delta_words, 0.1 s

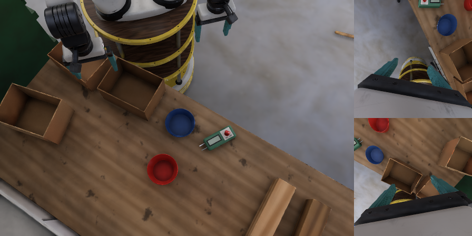R -278 839 426, 0 100 0, -97 0 -23, 110. L 107 881 584, -2 100 -4, -97 -2 -26, 93. Camera 1161, -2 95 30, 100 2 0

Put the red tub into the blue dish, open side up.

R right 0 L left 15 down 15 near 44 tipnear 3 ccw 2 tipleft 1 close 8
